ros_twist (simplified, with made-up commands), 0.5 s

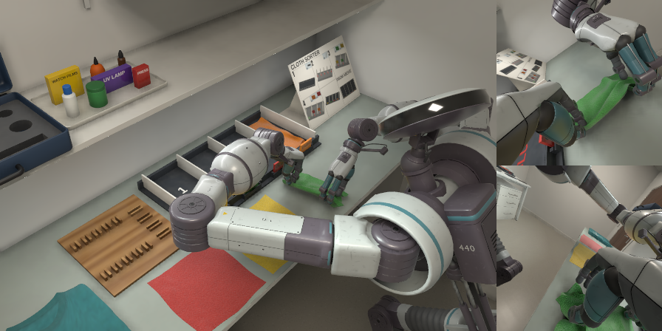R 446 -123 36, -1 24 -97, -3 97 24, 51, tips 21 22 153, 30 94 155, 6 93 154. L 609 -80 36, -1 0 -100, -3 100 0, 0, tips 22 -51 153, 31 -67 155, 6 -62 153. Base. Camera -143 965 1131, 53 -57 -63, -72 -69 2

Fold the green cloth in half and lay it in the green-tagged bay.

right_twist: {linear: {x: 0.001, y: -0.011, z: 0.054}, angular: {x: -0.16, y: -0.01, z: 0.00}}
right_gripper: {position: 0.051}
right_thumb: {thumb_x: 0.000, thumb_y: 0.000, thumb_z: 0.000}
right_index: {index_x: 0.000, index_y: 0.000, index_z: 0.000}
right_middle: {middle_x: 0.000, middle_y: 0.000, middle_z: 0.000}
left_twist: {linear: {x: 0.000, y: 0.000, z: 0.000}, angular: {x: 0.00, y: 0.00, z: 0.00}}
left_gripper: {position: 0.000}
left_thumb: {thumb_x: 0.000, thumb_y: 0.000, thumb_z: 0.000}
left_index: {index_x: 0.000, index_y: 0.000, index_z: 0.000}
left_middle: {middle_x: 0.000, middle_y: 0.000, middle_z: 0.000}
cmd_vel: {linear: {x: 0.000, y: 0.000}, angular: {z: 0.000}}
